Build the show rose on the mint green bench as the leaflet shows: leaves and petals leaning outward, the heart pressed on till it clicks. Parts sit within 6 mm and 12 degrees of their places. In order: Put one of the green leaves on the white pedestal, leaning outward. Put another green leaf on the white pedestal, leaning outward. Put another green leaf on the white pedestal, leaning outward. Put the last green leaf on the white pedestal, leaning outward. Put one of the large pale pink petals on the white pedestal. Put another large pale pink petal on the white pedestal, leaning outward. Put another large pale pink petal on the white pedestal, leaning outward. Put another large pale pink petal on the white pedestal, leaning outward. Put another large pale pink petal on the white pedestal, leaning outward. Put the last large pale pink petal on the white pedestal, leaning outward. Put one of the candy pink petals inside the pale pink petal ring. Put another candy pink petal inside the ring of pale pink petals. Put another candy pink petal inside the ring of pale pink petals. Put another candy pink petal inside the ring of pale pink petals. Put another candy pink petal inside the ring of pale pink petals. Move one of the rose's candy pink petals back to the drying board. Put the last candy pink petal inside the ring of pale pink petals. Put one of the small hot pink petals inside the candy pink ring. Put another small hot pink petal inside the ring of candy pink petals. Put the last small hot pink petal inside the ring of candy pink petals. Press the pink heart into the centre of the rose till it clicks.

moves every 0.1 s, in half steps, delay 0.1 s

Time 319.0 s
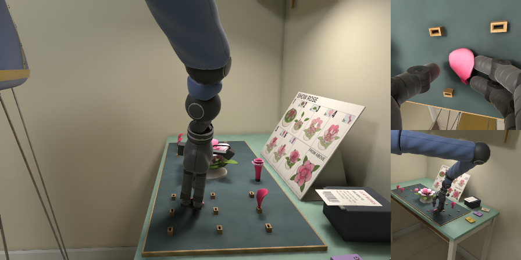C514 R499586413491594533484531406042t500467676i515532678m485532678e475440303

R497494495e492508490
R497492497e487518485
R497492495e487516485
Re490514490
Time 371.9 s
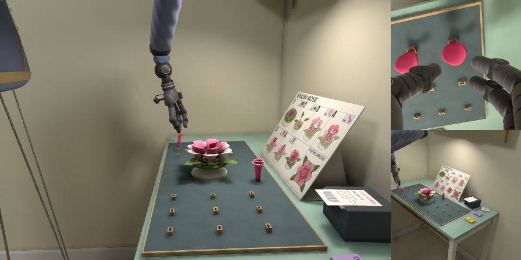C514 R483572549524597503522491597038t500469677i515530678m485530678e485432458

hold
hold
R498498498
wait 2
R498498500
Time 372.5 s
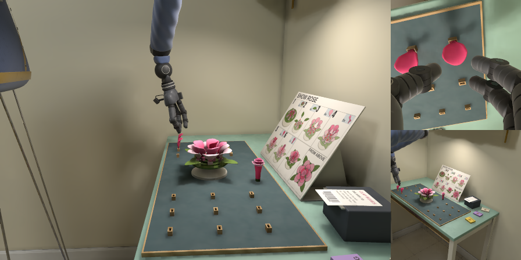C514 R483572549524597503522491597038t500469677i515530678m485530678e485432457

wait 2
R496508499t500497500i500502500m500502500
R496520499500498498500
R496528499i500502500m500502500
R496530499
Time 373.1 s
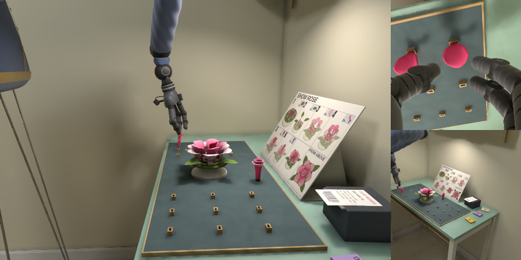C514 R483574549525597503521491597042t500467677i515531678m485531678e485434458

R496522499
R498510500
R498502500
R498500500
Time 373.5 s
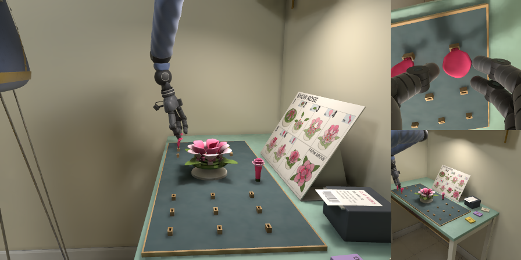C514 R483579549525597503521491597043t500466677i515532678m485532678e485438458

hold
hold
Rt500505500i500496500m500496500
Rt500506500i500495500m500495500
R496498501t500506500i500495500
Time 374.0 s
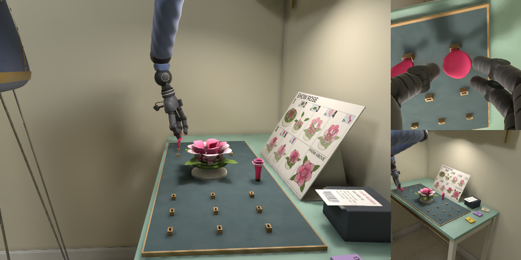C514 R483579549525597504521491597040t500468677i515530678m485530678e485438458

Rt500505500i500495500m500495500
Rt500502499i500498499m500499500
Rt500505498i500495498m500498499
Rt500507497i500493498m500497499
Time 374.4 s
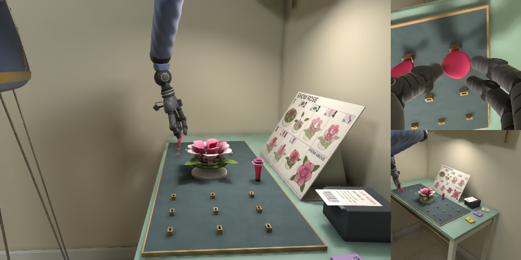C514 R482579549525597504521491597034t500471677i515529679m485526678e485438458

Rt500508498
Ri500492498m500497499
hold
Ri500490497m500498499
Rt500507498
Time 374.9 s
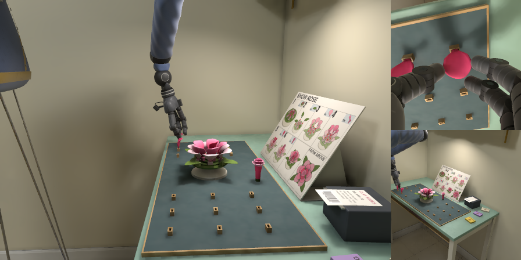C514 R482579549525597504521491597030t500473676i515529678m485523677e485438458

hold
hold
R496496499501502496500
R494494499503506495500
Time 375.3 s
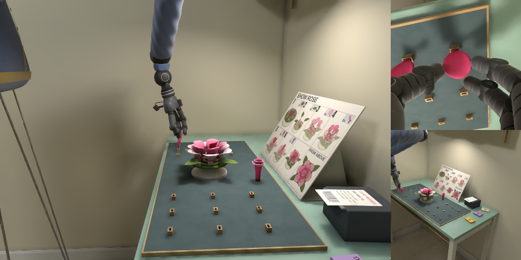C514 R482579549525597504521491597030t500473676i515529678m485522676e485438458

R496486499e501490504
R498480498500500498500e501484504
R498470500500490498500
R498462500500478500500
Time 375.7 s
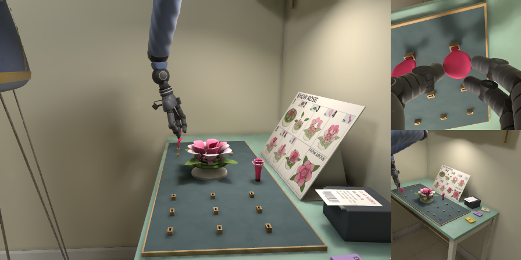C514 R482577548528596504522489597030t500473676i515529678m485522676e485436459

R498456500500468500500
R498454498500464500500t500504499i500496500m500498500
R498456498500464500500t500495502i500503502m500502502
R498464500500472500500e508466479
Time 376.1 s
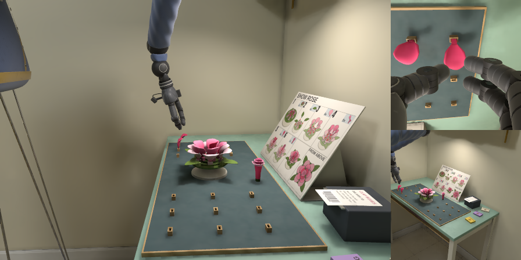C514 R482568548526596511499489599018t500481674i515520676m485521676e487428454

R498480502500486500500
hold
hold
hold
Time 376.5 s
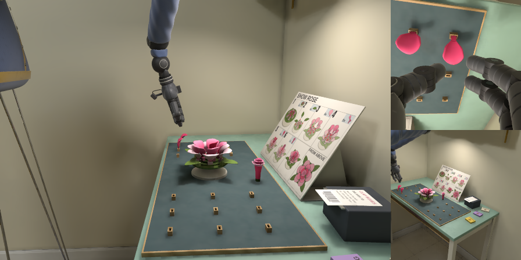C514 R482564548525596514489489599026t500475676i515523678m485523678e488423451

R500500500500502502500t500494500i500507500m500506500
R502502500499504506500t500491500i500510500m500510500
R506506501497510514500
R510510500496514520500m500505500
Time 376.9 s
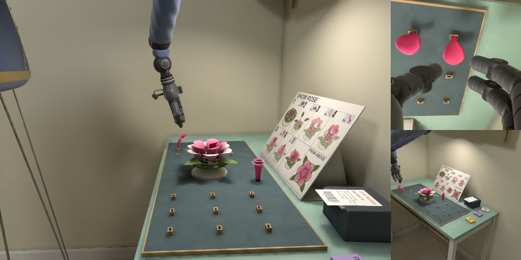C514 R483565548522597512492489599039t500469677i515530678m485530678e489423451

R514516501495516523500
R515518499495518525500
R516516499496520528500
R516516501498520528500
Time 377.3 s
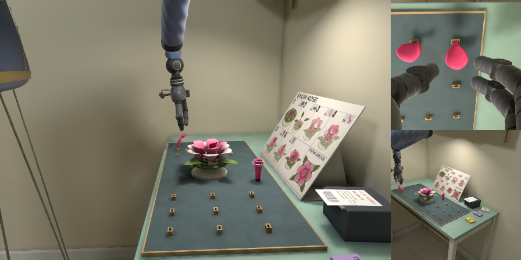C514 R486569548506600507506493600044t500466677i515533678m485532678e490430448

R516516499499518526500e505538495
R513516499499514522500
R508508502499510514500
R502504500500506510500
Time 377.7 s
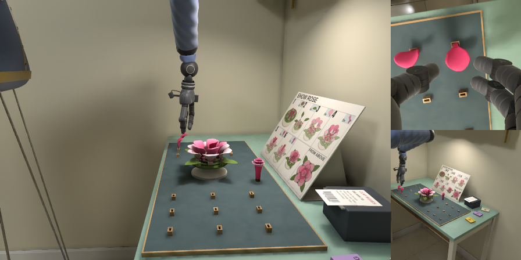C514 R489573548489599506519496598045t500466677i515533678m485532678e491438446

R500500502
hold
hold
hold
R498504502i500499500
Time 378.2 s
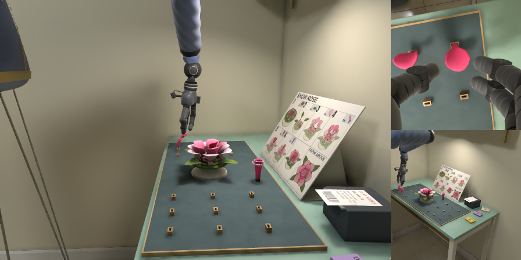C514 R489573548486599506521497598045t500466677i515533678m485532678e491440445

R498510502500500502500
R498516502
R498518502500500502500
R495518503
